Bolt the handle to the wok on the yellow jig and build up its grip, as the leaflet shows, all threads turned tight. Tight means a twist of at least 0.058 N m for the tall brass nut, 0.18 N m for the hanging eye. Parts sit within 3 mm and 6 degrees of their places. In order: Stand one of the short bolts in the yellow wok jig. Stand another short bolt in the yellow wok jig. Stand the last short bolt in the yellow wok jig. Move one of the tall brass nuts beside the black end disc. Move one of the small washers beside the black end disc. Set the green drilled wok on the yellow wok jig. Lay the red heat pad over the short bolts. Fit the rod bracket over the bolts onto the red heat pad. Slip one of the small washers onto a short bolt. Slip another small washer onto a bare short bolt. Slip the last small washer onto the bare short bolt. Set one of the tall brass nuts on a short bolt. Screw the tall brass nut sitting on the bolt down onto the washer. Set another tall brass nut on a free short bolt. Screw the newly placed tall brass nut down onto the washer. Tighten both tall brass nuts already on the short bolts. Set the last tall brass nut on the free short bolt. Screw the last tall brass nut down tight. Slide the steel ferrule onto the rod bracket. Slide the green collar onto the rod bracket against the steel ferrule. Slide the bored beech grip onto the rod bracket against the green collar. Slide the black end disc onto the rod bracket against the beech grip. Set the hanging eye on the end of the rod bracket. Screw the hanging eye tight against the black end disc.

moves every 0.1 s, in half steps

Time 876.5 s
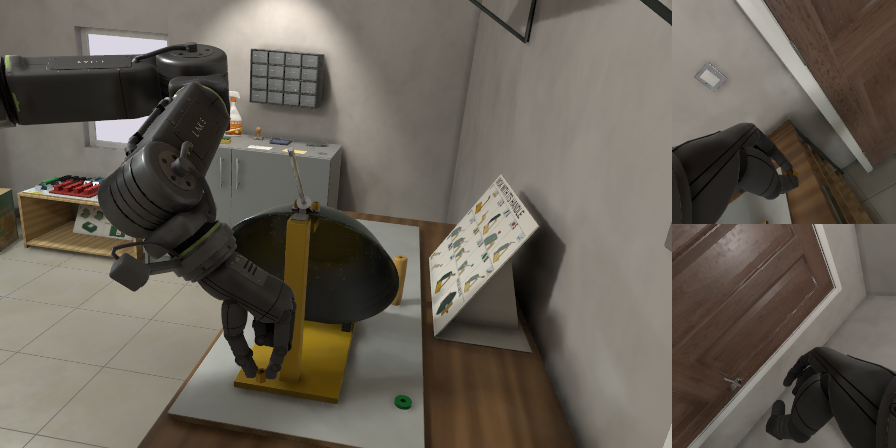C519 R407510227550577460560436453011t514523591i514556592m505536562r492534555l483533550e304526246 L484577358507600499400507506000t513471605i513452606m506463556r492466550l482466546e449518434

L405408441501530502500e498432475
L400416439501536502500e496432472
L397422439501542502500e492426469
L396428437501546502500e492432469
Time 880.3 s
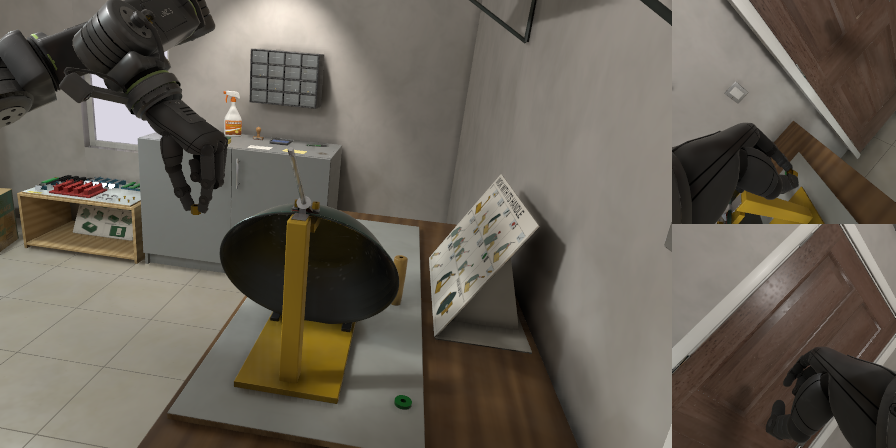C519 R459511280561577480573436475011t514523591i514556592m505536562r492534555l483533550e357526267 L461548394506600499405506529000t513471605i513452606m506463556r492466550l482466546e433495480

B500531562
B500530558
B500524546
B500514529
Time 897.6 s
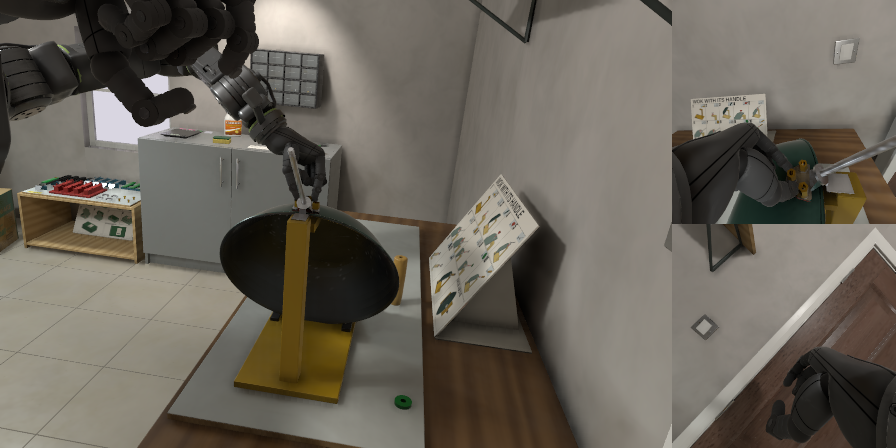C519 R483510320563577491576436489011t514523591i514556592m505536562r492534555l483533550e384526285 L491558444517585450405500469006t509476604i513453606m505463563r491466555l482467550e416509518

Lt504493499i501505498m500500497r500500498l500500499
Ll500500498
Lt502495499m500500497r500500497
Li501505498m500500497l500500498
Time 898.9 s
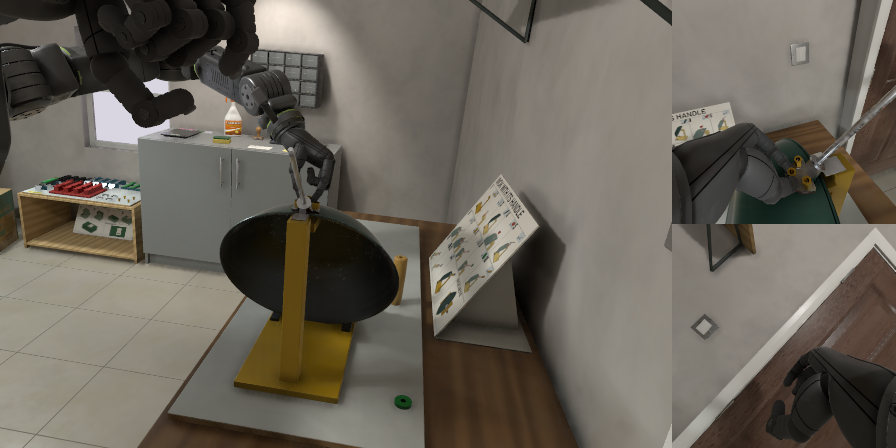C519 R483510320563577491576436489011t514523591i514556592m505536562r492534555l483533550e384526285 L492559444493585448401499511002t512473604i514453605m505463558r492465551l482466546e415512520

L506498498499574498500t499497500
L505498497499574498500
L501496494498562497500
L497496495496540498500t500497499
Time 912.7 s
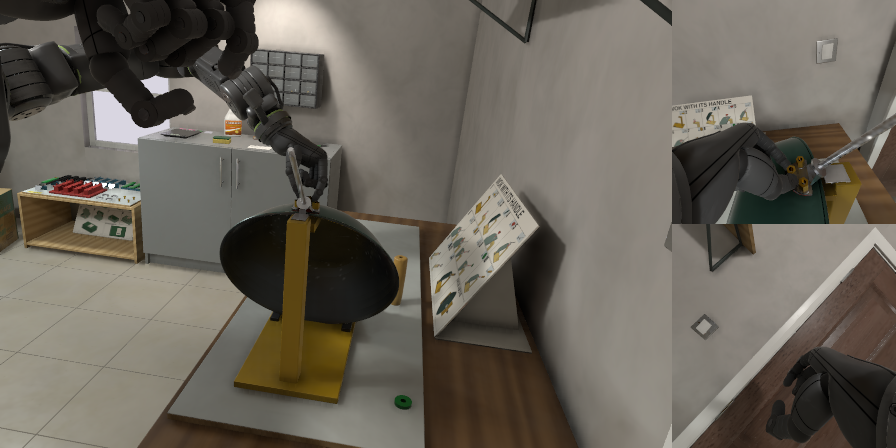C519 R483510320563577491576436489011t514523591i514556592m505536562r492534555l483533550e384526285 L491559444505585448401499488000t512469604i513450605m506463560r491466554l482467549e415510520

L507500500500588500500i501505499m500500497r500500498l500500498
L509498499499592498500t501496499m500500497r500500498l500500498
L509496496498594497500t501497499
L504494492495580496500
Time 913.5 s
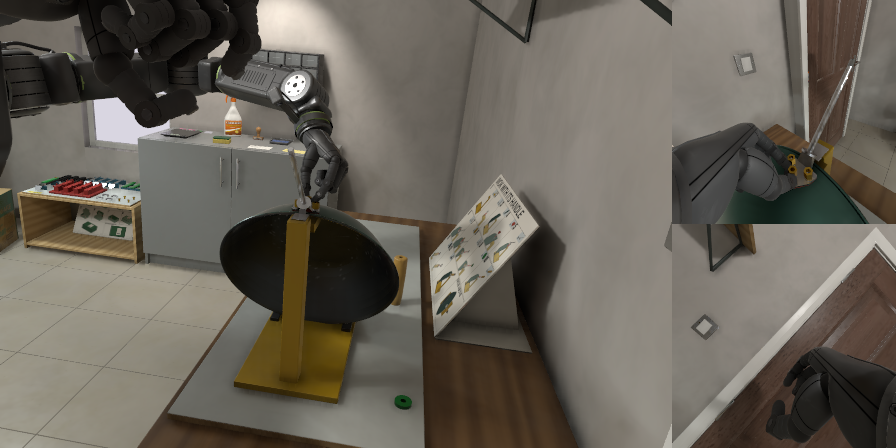C519 R483510321563577491576436489011t514523591i514556592m505536562r492534555l483533550e384526285 L492559444472585455416500554000t512469604i513451605m506463557r492466551l482466546e421519516

hold
hold
L493498497500498500500i500503499r500500499
L493496497500496500500t501499500i500501500r500500499
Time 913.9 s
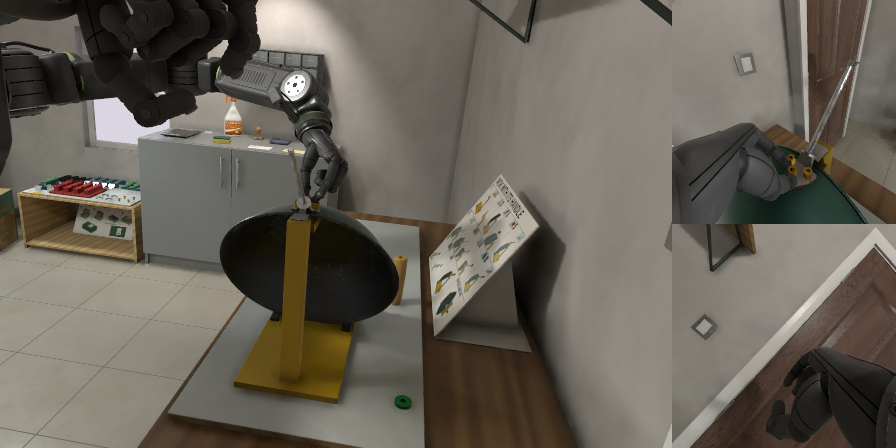C519 R483510320563577491576436489011t514523591i514556592m505536562r492534555l483533550e384526285 L492559444472585455415500553000t512469604i513451605m506463557r492466551l482466546e421519516

L493496497500494500500t500501500i500499500r500500501
L494496499502490499500t500502500i500499500r500500501
L496498501503466501500t500502500i500499500
L494498502503440501500e468464521
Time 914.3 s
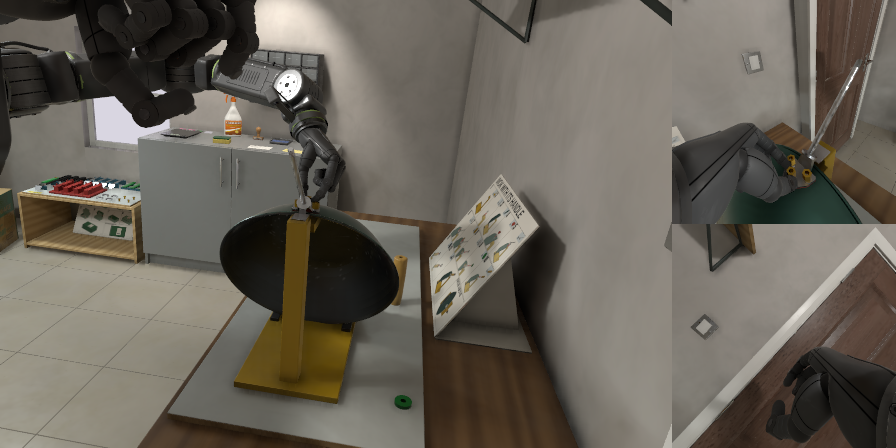C519 R483510320563577491576436489011t514523591i514556592m505536562r492534555l483533550e384526285 L492559444477585453410499543002t511471604i513449606m506463557r492466551l482466546e420518517

L489498502500420500500
L486498500499412498500e473462513
L487498499497410499500e488476503
L493496500499414498500m500500501
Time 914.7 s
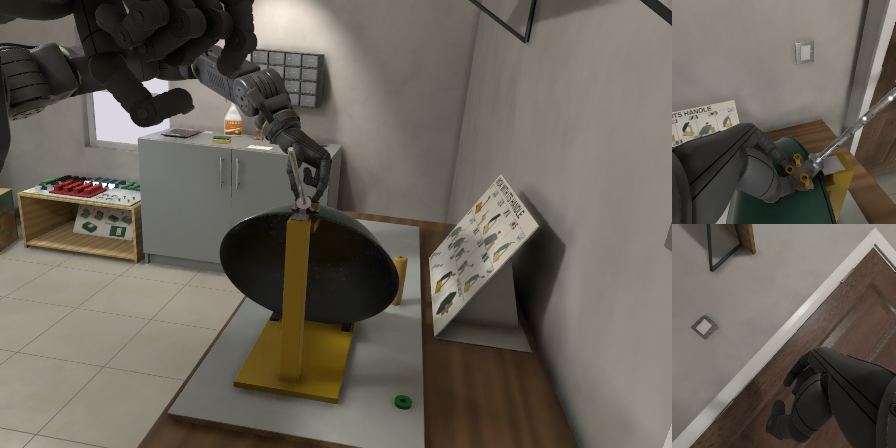C519 R483510320563577491576436489011t514523591i514556592m505536562r492534555l483533550e384526285 L491559444502585448400499494003t511472604i513449606m506463557r492466551l482466546e415511520

L498494501498438497500
Li500500499
L498496501499486498500t501501500m500500501r500500501l500500501
Li500499500m500500502r500500502l501501502
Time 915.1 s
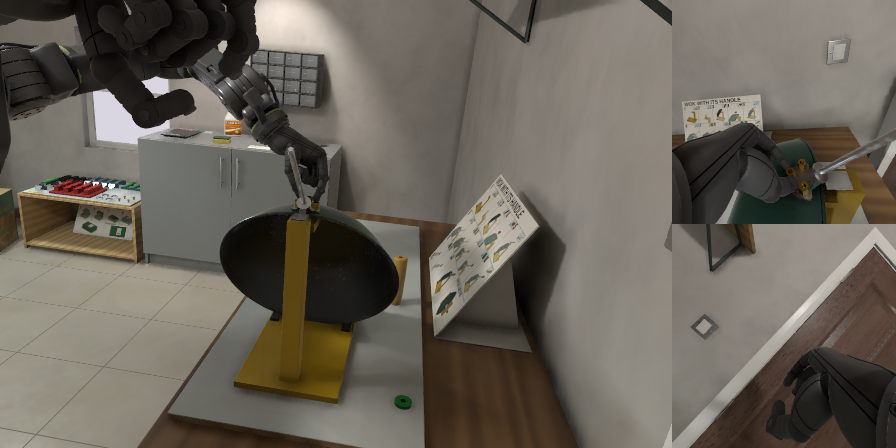C519 R483510320563577491576436489011t514523591i514556592m505536562r492534555l483533550e384526285 L491558444514585449404500473003t512472604i513449605m506463558r492466552l482466546e415511519

Ll501501502
Lm500500502r500500502l501501502
Lm499500502r500500502
Lt500496500i500505500m499500502r500500502l500500502
L497500499
L496502498t500496500i500506500m500500501l500500501
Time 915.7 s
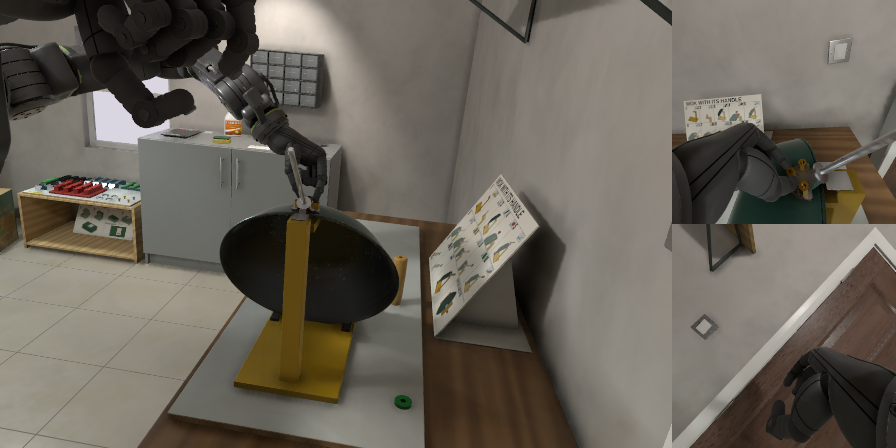C519 R483510320563577491576436489011t514523591i514556592m505536562r492534555l483533550e384526285 L491558444514585449404500473001t512471604i513450606m505463562r492466555l482467550e415511519

Lt501499500i501503499
L496502498500518500500t501495498i501506497m500500499r500500498l500500499
L500502500501548502500m500500497l500500498
L503502501500574500500t501494498i501508498r500500497
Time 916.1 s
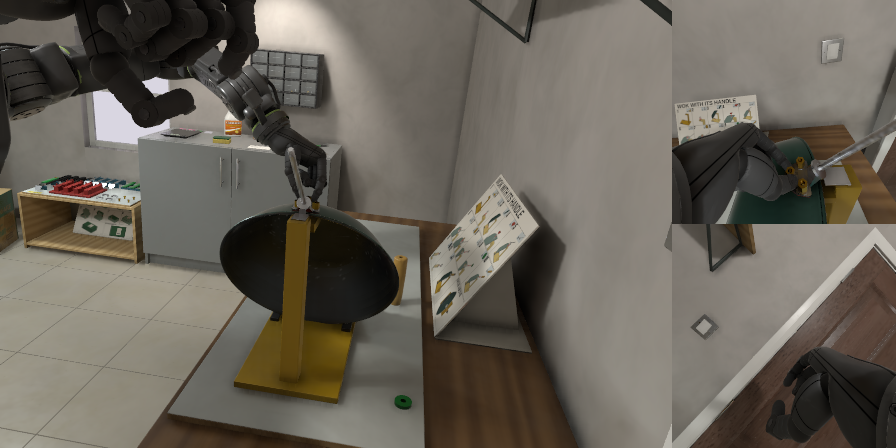C519 R483510320563577491576436489011t514523591i514556592m505536562r492534555l483533550e384526285 L491559444511585449402500478000t512470604i513451605m505463562r492466554l482467549e415511520

L507500500499588498500t500495499m500500497l500500498
L510498501499592498500m500500497r500500498l500500498
L509496499499594498500
L504496495496580498500
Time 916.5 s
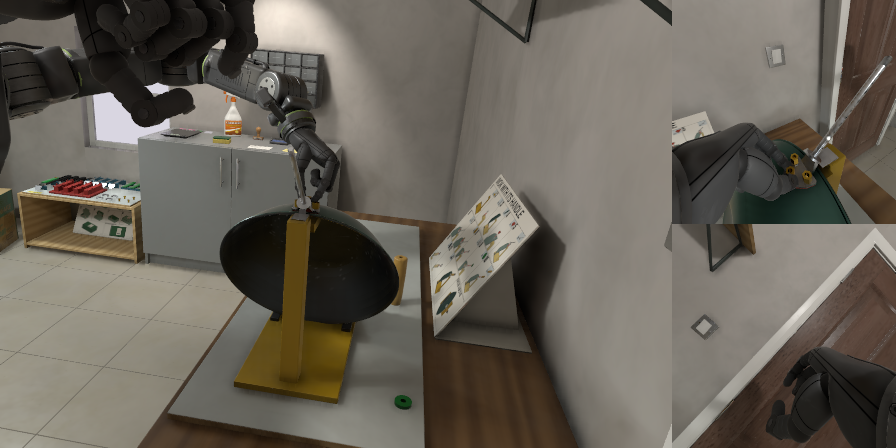C519 R483510320563577491576436489011t514523591i514556592m505536562r492534555l483533550e384526285 L492559444481586452406498533000t513470605i513452606m505463557r492466552l482467547e418515518

L499496496494552499500r500499499l500499499
L498496497496524498500
hold
hold
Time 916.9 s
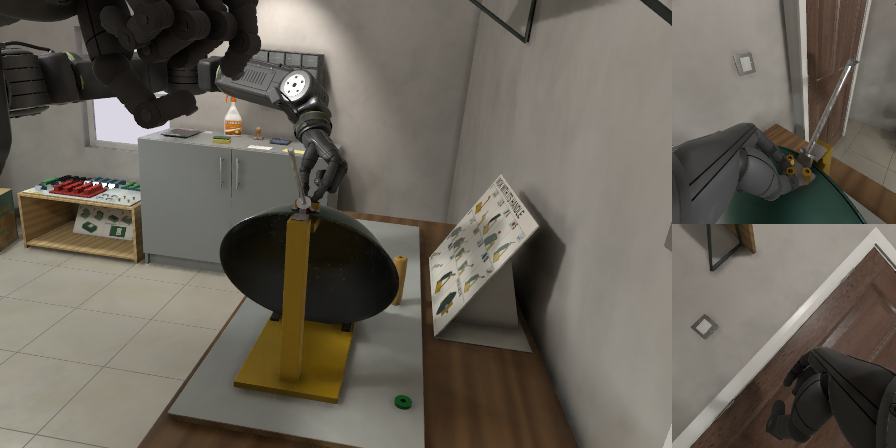C519 R483510320563577491576436489011t514523591i514556592m505536562r492534555l483533550e384526285 L492559444472585455416500554001t513471605i513452606m505463557r492465551l482466546e421518516

hold
hold
hold
hold
hold
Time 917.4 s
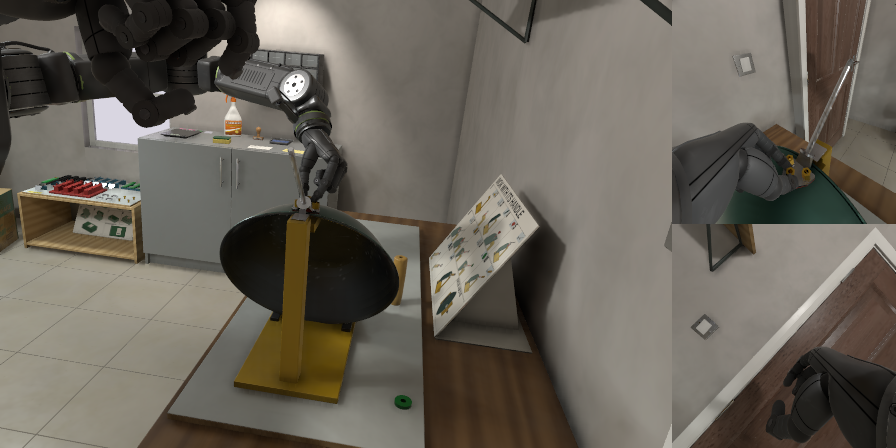C519 R483510320563577491576436489011t514523591i514556592m505536562r492534555l483533550e384526285 L492559443472585455416500554001t513471605i513452606m505463557r492465551l482466546e421518516

L497496499
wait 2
L497496499500498500500t500497499i500503499
L496496501500496500500t501500500i500499500
L496496501500494500500t500501500
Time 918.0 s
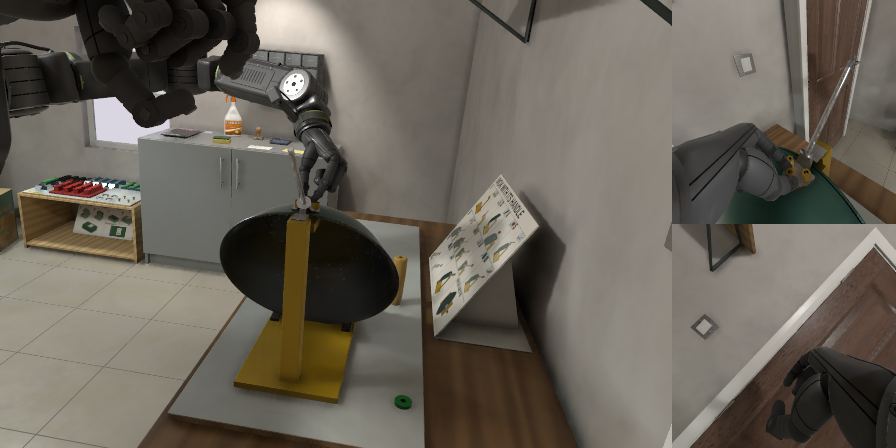C519 R483510320563577491576436489011t514523591i514556592m505536562r492534555l483533550e384526285 L492558443472585455415500553001t512471605i513452606m505463557r492465551l482466546e421518516

L497496502500490500500t500502500i500498500
L495498503500466500500t500502500i500498500e482476512
L492500503500440500500t500503500i499497500
L489498502500420500500t500501500i499497500m500500501r500500501l500500501
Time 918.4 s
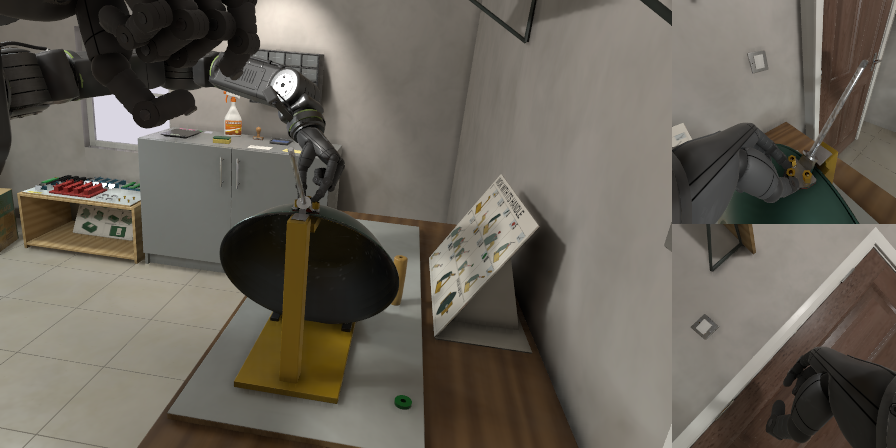C519 R483510320563577491576436489011t514523591i514556592m505536562r492534555l483533550e384526285 L492558444480585452407499538005t512474605i513449606m505463557r492465551l482466546e418515518

L488498501500412500500m500501503r500501502l500501502e474464512
L488496501499410498500i500499500r500502503l501501502e486482507
L493496500499414498500t500499500m500501503l501501502e502492496
L498494501498438497500m500500502r500500502
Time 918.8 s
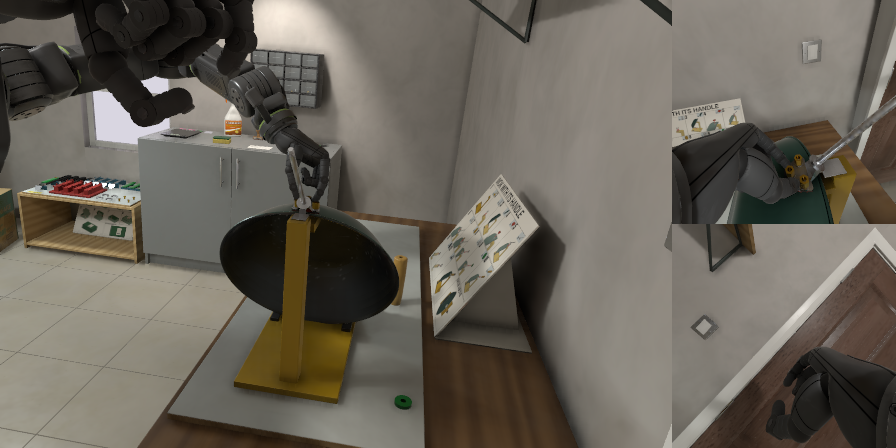C519 R483510320563577491576436489011t514523591i514556592m505536562r492534555l483533550e384526285 L491559444502586448400499494006t512474605i513447606m505464560r492467553l482467548e415510520

L500494500498466497500l500500501
L500496500499486498500m500499501l500500501
Lt503498499
Lt504497499
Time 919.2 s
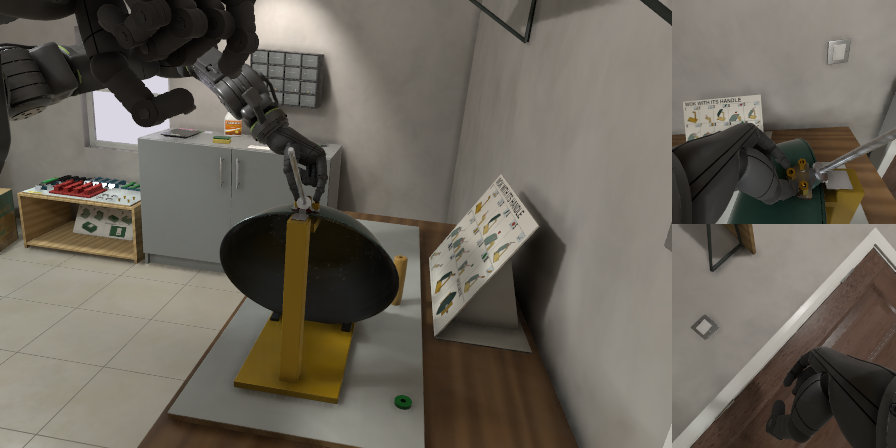C519 R483510320563577491576436489011t514523591i514556592m505536562r492534555l483533550e385526285 L491558444514585449404500474007t510475605i513447606m505464562r492466554l482467549e415510519

hold
Lt503498500i501507500m500500501r500500501l500500501
L499500498
L498500497i501508499
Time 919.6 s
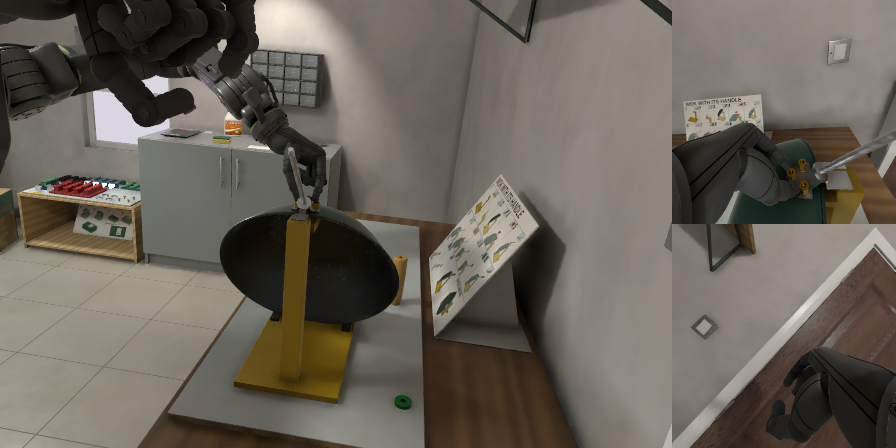C519 R483510320563577491576436489011t514523591i514556592m505536562r492534555l483533550e385526285 L491558444514585449404500473006t510476605i513451606m505463562r492466555l482467550e415510519

Lt503496499
L498502497500516500500t503492498i501507497m500500498r500500499l500500499
L501504497501546502500m500500497r500500497l501500498
L503502498501574502500
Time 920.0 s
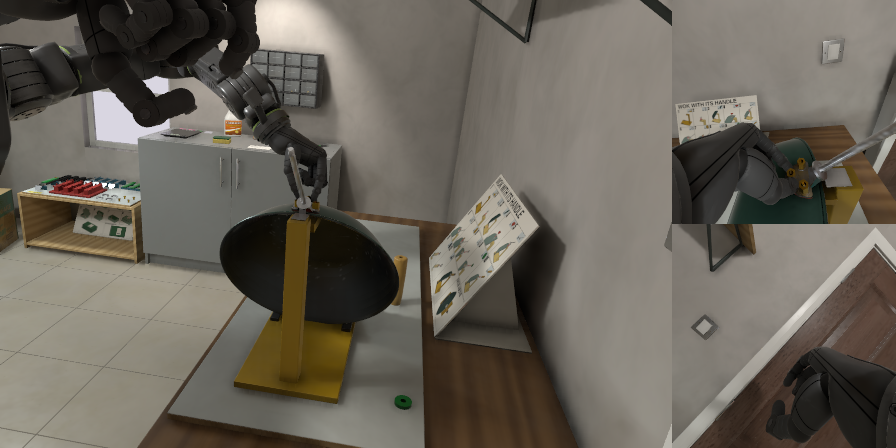C519 R483510320563577491576436489011t514523591i514556592m505536562r492534555l483533550e385526285 L491559444509585448402499482002t512472604i513452606m505463561r492466554l482467549e415510519

L504500499500588500500i501507498m500500497l501500498
L506498498498594497500t501497500m500500497r500500498l500500498
L508496497496596498500
L504496495496580498500m500500498r500499498l500499499
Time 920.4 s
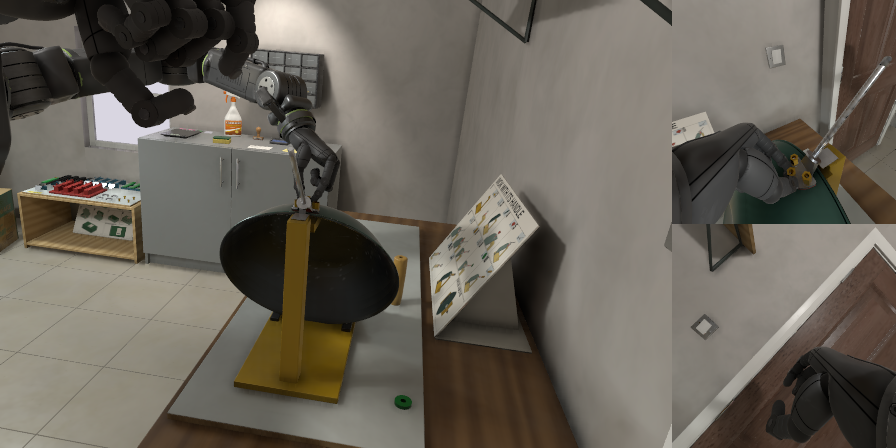C519 R483510320563577491576436489011t514523591i514556592m505536562r492534555l483533550e384526285 L492559444481586452406498533002t512472604i513453606m505463558r492466552l482467547e418515518

L499496496494552499500
hold
hold
Lt500495498l500500499
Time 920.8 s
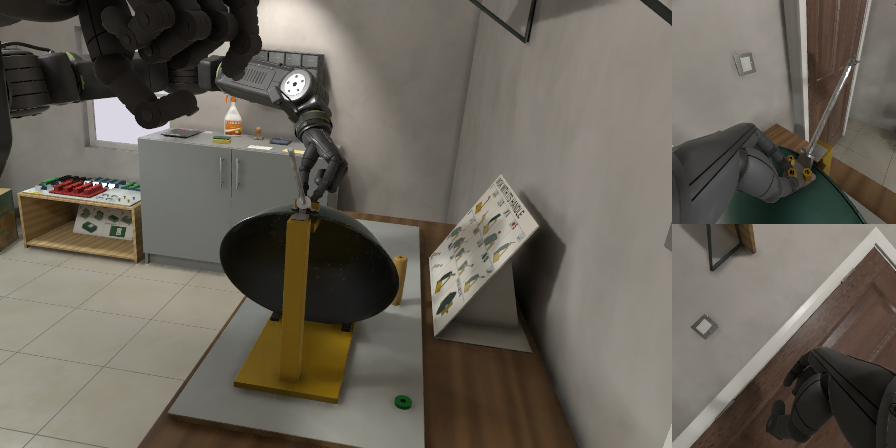C519 R483510320563577491576436489011t514523591i514556592m505536562r492534555l483533550e384526285 L492559444471585456416500554002t512473605i513453606m505463557r492465551l482466546e421518516

hold
Lt500497499i501505498
L497498499500498500500t500499500i500502499l500500501
L496496501500496500500t501501501i500499500l500500501
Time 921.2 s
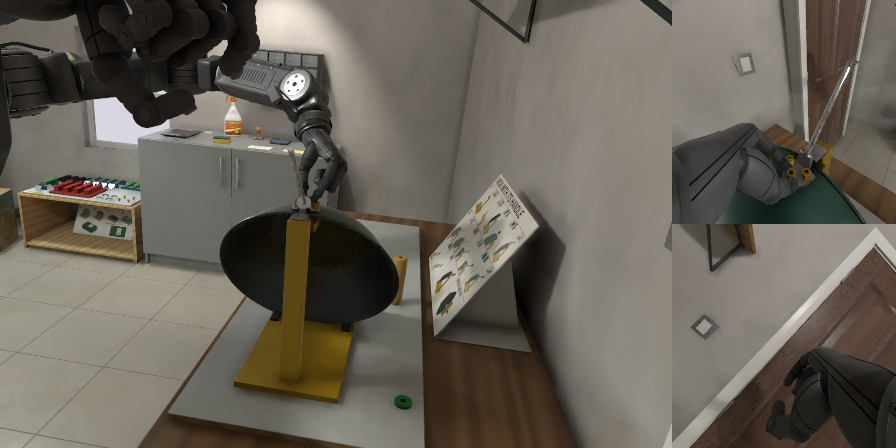C519 R483510320563577491576436489011t514523591i514556592m505536562r492534555l483533550e384526285 L492559444471585455416500554002t511473604i513453606m505463557r492465550l482466546e421518516

L496496501500494500500t501502500i500499500
L496496501500488500500t501502500i500498500e497490502
L497498502502466499500t501503500i500498500
L495498503502440499500t500501500
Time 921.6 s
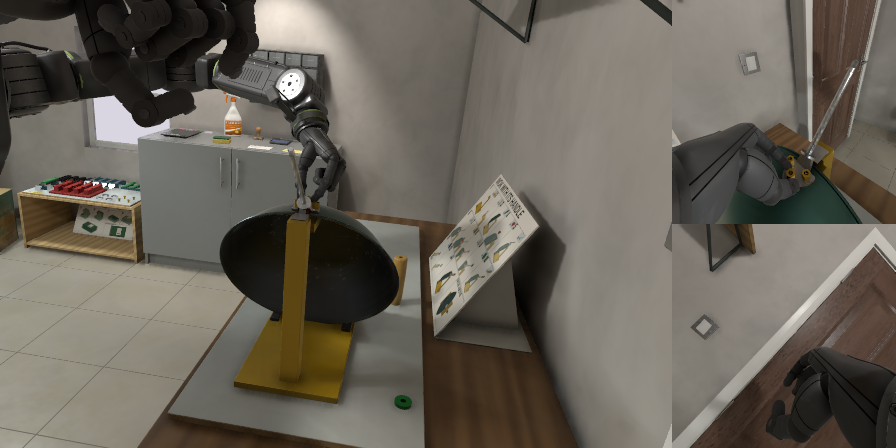C519 R483510320563577491576436489011t514523591i514556592m505536562r492534555l483533550e384526285 L492558444475585454412499547005t512475604i513450606m505463557r492465550l482466546e420516517

L489500502500420500500t500499500
L486498500499412498500t500498500i499498500m500500502r500500502l500500501e473464513
L487496499497410499500m500499503r500500503
L493494500498414497500l500500501
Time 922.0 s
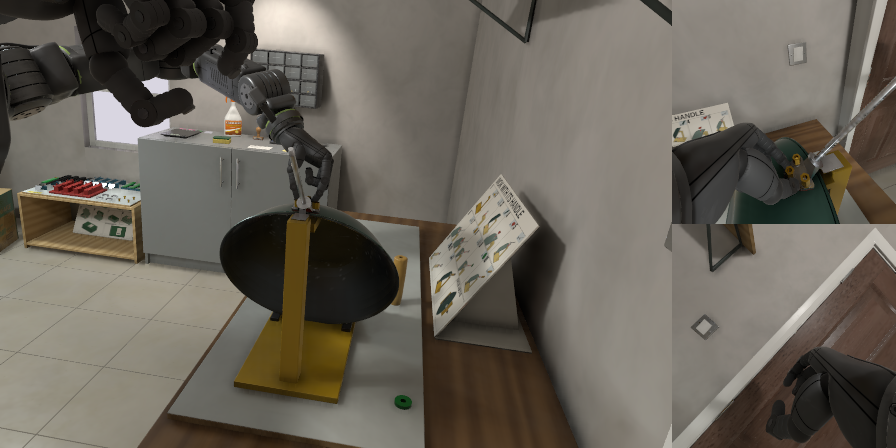C519 R483510320563577491576436489011t514523591i514556592m505536562r492534555l483533550e384526285 L491559444499585448400499501006t512474604i513448606m505463558r492465552l482466547e415511520

L498494501498438497500i500500499m500500502l500500501
L501494502498466497500r500501502l501501502
Lt502499500
L500498500t503497500m500500501l500500501
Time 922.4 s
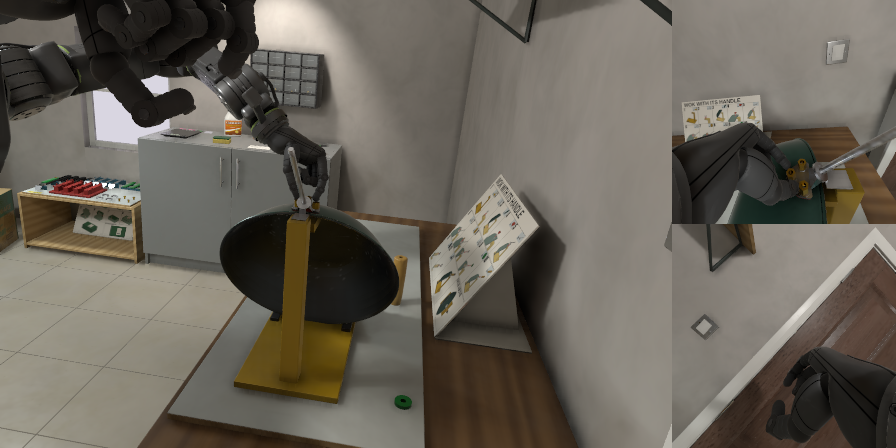C519 R483510320563577491576436489011t514523591i514556592m505536562r492534555l483533550e384526285 L491558444514585449403500474007t510476605i513448605m505463560r492466555l482467549e415510519

L500500500500498500500
Lt504496499
Lt505495499m500501501
hold
L499500498t503497499i500503500m500500501l500501501
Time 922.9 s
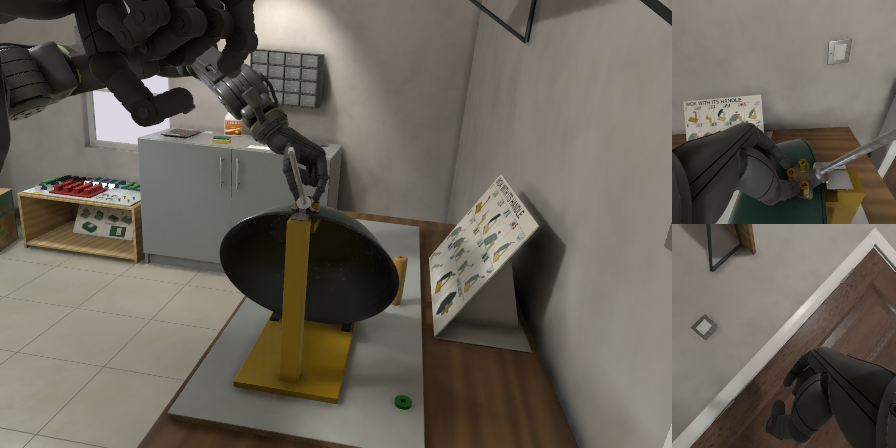C519 R483510320563577491576436489011t514523591i514556592m505536562r492534555l483533550e384526285 L491558444514585449404500473007t511476605i513448605m505464562r492466555l482467549e415510519

L498500497t502497500
Li500504501
L498502497t502498500i500504500
L498502497500516500500t503496499i500501499
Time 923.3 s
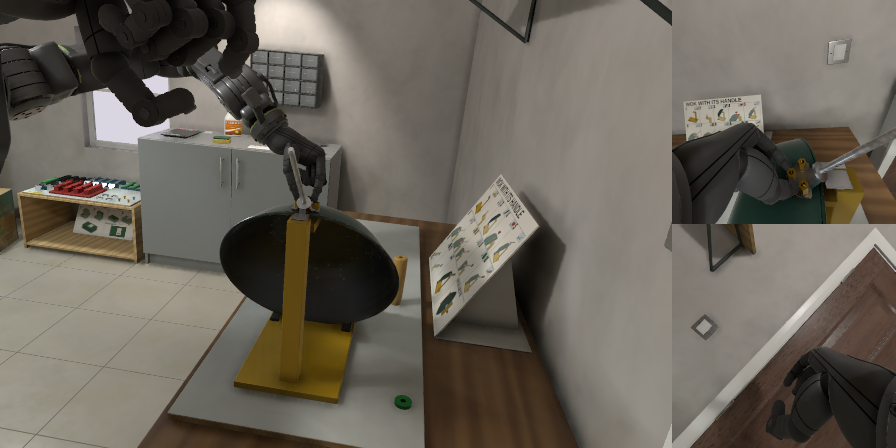C519 R483510320563577491576436489011t514523591i514556592m505536562r492534555l483533550e385526285 L491558444514585449404500473006t510475605i513451606m505463562r492466555l482468550e415510519

L501504497501546502500t503492498i501505498m500500499r500500499l501499499
L503502498501574502500i501505498m500500497r500500498l501499498
L507500500500588500500t502494499i501507498r500500497e511526498
L510496501499592498500m500500497l500500498
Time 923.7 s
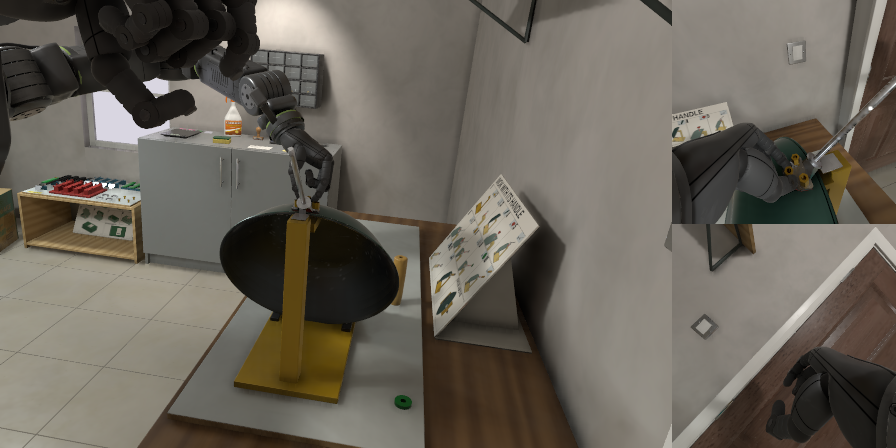C519 R483510320563577491576436489011t514523591i514556592m505536562r492534555l483533550e384526285 L491559443491586449401498514001t512471604i513451605m505463560r492466553l483467548e415511520

L509494499496594498500m500500497r500500498l500500498
L505494497495580496500t500496499i501504499r499499498
L499494496495552496500
L498496497496524498500t499495498l500499499
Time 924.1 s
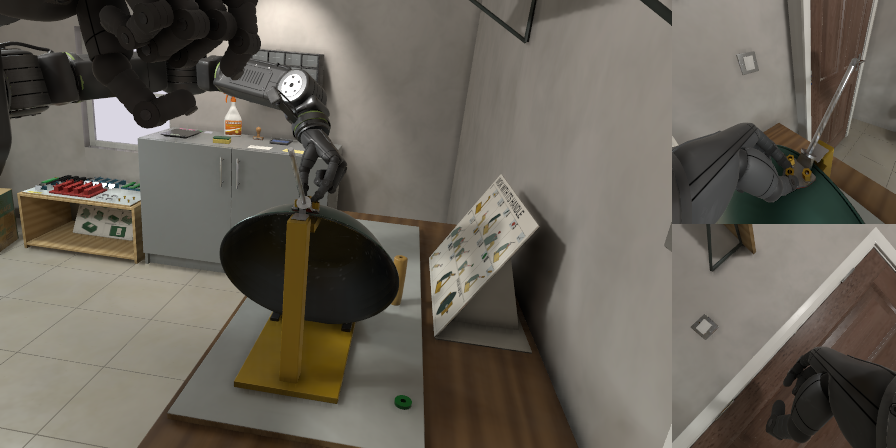C519 R483510320563577491576436489011t514523591i514556592m505536562r492534555l483533550e384526285 L492559443473585455414499551001t513472604i514452605m506463557r492466551l482467546e421518516

Lt499496499i500503499
hold
Lt500496499
Lt500497499i500502499
L496496501500498500500t500499500i500501500
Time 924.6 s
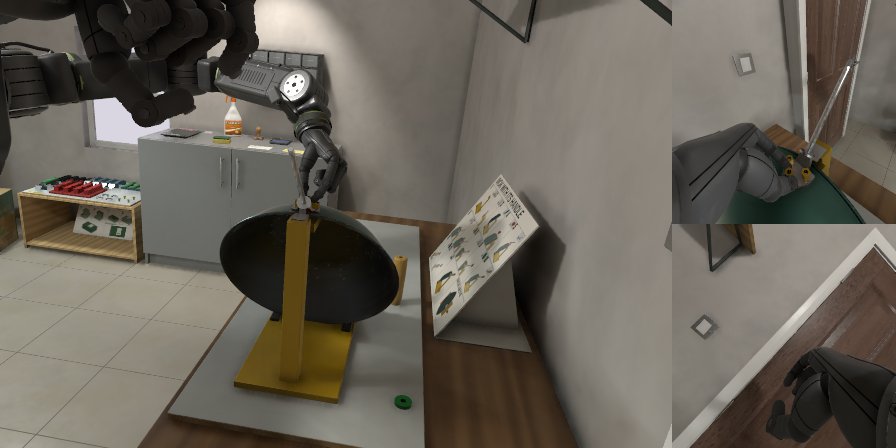C519 R483510320563577491576436489011t514523591i514556592m505536562r492534555l483533550e384526285 L492559443471585455416500554001t512471604i513452605m506463557r491466550l482466546e422519516

L496496501500496500500t500501500i500499500
L497496502500494500500t500502500i500499500
L497496502502490499500i500499500
L497498502502466499500
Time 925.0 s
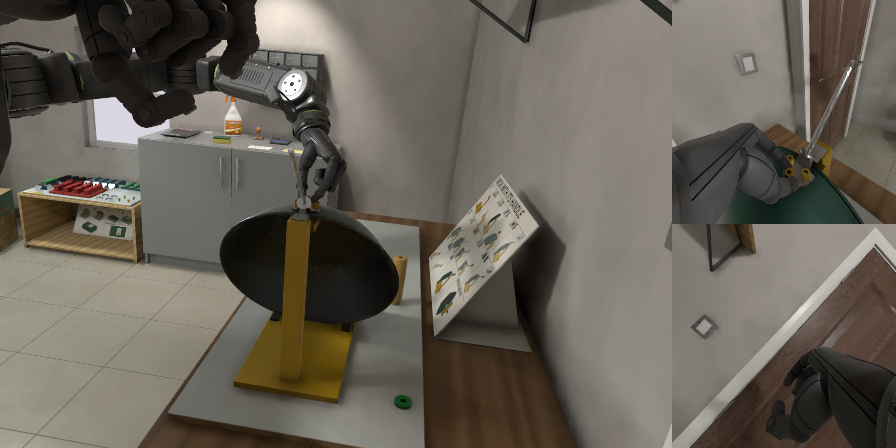C519 R483510320563577491576436489011t514523591i514556592m505536562r492534555l483533550e384526285 L492558444472585455414500552003t512472604i513450605m506463557r491466550l482466546e421518516

L494498502502440499500t501500500e470466520
L489498502500420500500i500499500m500500501r500500501
L487496502498412501500i500498500m500500502r500500502l500500501
L486496500497410499500r500501502e486480507
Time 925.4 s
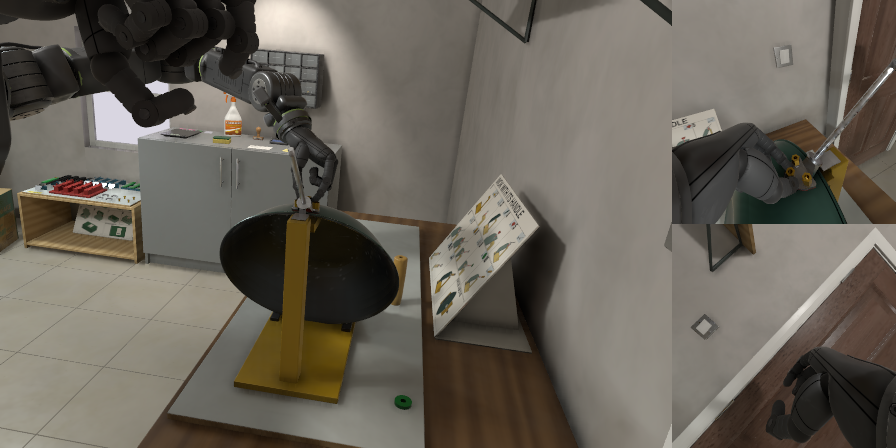C519 R483510320563577491576436489011t514523591i514556592m505536562r492534555l483533550e384526285 L491559444492585449401499514004t512473604i513449605m506463558r491466551l482466546e415512520

L493496500499414498500m500500502r500500502l500500501e502490496
L498496501498438497500r500500502l500500501
L501496502498466497500m500500501
hold
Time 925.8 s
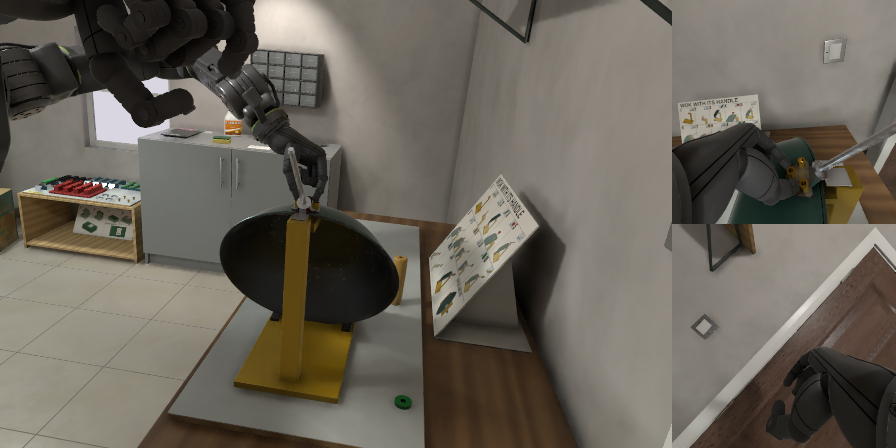C519 R483510320563577491576436489011t514523591i514556592m505536562r492534555l483533550e384526285 L491558444513585449403500475007t511475605i513448605m506463560r491466554l481466547e415511520

hold
Lt503497500
Lt503496500
L499498498t502498500i500505500m500500502r500500502l501501503
L498500497
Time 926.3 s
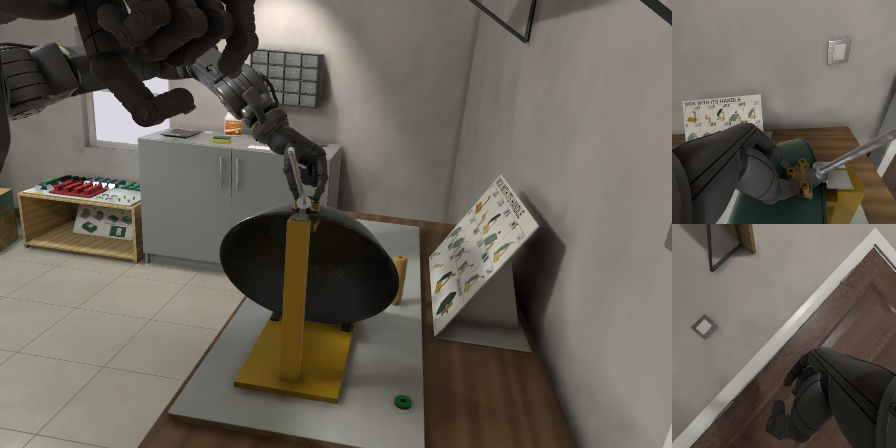C519 R483510320563577491576436489011t514523591i514556592m505536562r492534555l483533550e384526285 L491558444514585449404500474007t510476605i513448605m506463560r491466554l482466548e415511519

Li500505500
L498502497t502496500i500504500
L498502497500516500500t503492498i501505498r500500499l500500499
L501504497501546502500t503491498i501506498m500500497r500500497l500500498
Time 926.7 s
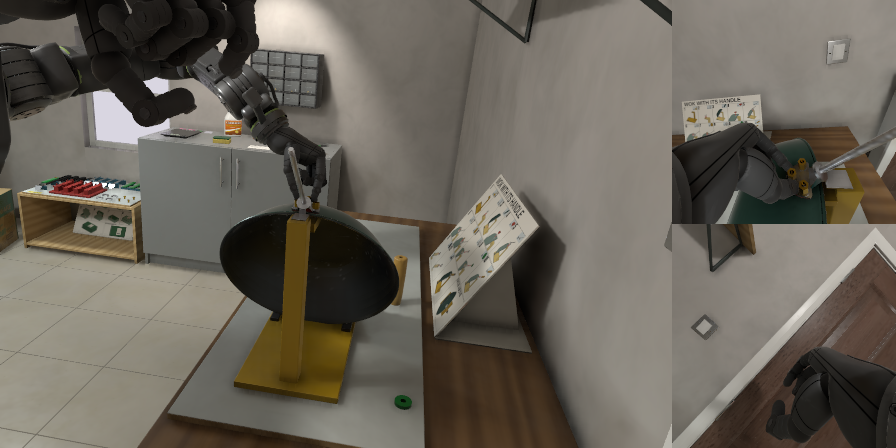C519 R483510321563577491576436489011t514523591i514556592m505536562r492534555l483533550e384526285 L491558444514585449403500474005t510475605i513452606m506463562r491466556l482467550e415511519

L503502498501572502500
L506500498500588500500t501496499i501506498l500500498
L506498498498592497500m500500497r500500498l500500498
L507496496496596498500t500498500r500500498
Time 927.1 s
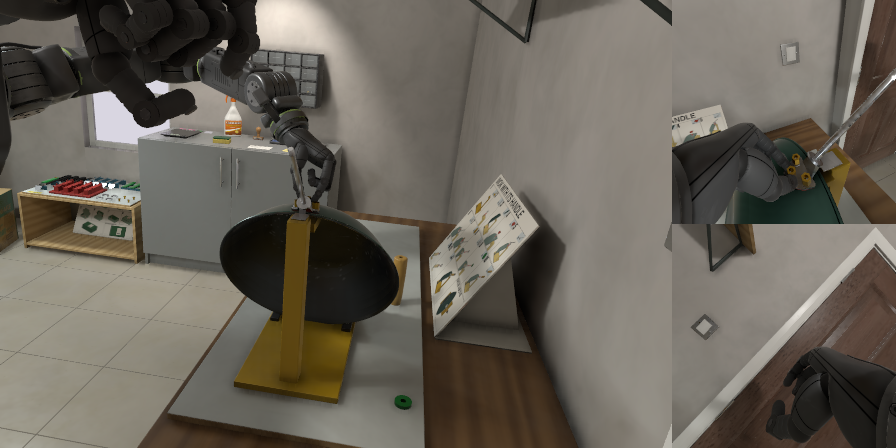C519 R483510320563577491576436489011t514523591i514556592m505536562r492534555l483533550e384526285 L491559444488586450402498520001t512470604i513451606m506463559r491466553l482467548e416513519

L504496495496580498500t500498499l500499498
L501496494494552499500
Lt501496499r500499499
hold
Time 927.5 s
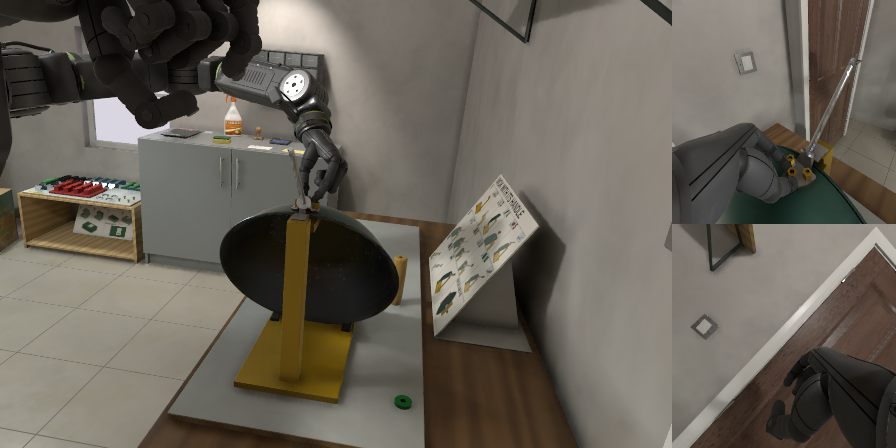C519 R484510320563577491576436489011t514523591i514556592m505536562r492534555l483533550e384526285 L492559444472585455415499553001t511472604i513452605m506463557r492466551l482466546e421518516

hold
hold
L494496499500498500500t501497499i501504499
L494496499500496500500t500499500i500501500
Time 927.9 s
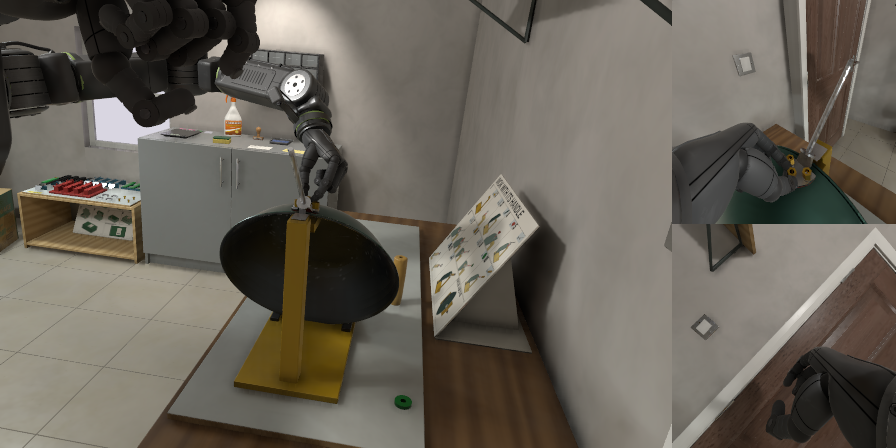C519 R483510320563577491576436489011t514523591i514556592m505536562r492534555l483533550e384526285 L492559444471585455416500554001t511471604i513452606m506463557r492465551l482466546e421518516

L493496500500494500500t500501500i500499500
L494496502502488499500t500502500
L494498502502466499500t501502500i500499499e480476513
L492498503502438499500t501502500
